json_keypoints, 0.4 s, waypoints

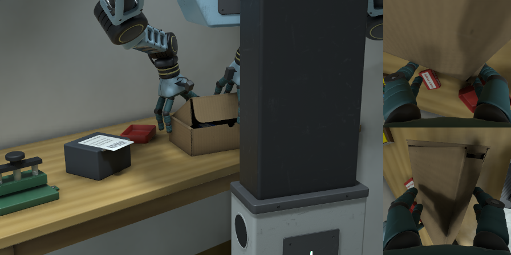R 450 -95 909, 32 13 -94, -91 -24 -35, 100, tips 19 -62 132, 19 54 134, -19 63 131, -19 -59 133. L 557 25 858, 6 -22 -97, -37 90 -22, 101, tips 19 58 131, 19 -59 131, -19 -58 131, -19 58 131. Base. Camera -896 424 1274, 92 -27 -28, -29 -96 -2
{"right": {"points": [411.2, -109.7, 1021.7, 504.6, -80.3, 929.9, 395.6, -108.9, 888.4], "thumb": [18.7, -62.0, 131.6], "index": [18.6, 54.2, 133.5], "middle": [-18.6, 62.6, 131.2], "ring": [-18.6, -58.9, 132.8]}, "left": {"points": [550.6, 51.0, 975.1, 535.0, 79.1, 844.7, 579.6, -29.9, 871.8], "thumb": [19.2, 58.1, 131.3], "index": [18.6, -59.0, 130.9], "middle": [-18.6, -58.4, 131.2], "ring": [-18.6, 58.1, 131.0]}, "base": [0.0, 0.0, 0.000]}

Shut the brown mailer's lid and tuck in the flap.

{"right": {"points": [433.4, -113.9, 1026.6, 527.0, -96.6, 932.1, 413.1, -101.9, 894.6], "thumb": [18.7, -62.5, 131.4], "index": [18.6, 53.8, 133.4], "middle": [-18.6, 62.1, 131.6], "ring": [-18.6, -62.4, 131.8]}, "left": {"points": [549.7, 50.9, 974.9, 537.4, 72.0, 846.1, 575.4, -23.4, 870.1], "thumb": [18.2, 55.2, 131.3], "index": [18.6, -56.5, 131.1], "middle": [-18.6, -58.0, 131.2], "ring": [-18.6, 58.4, 131.7]}}
